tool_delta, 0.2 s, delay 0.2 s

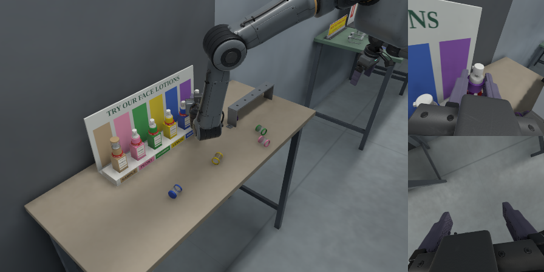R 697 679 1322, -2 98 20, 79 -11 61, 94. L -30 666 1130, -7 18 98, 100 0 7, 29. Base. Camera 1611, 0 60 80, 100 0 0

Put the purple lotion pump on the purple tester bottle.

R500500500 L520500497500500500490 B500500500
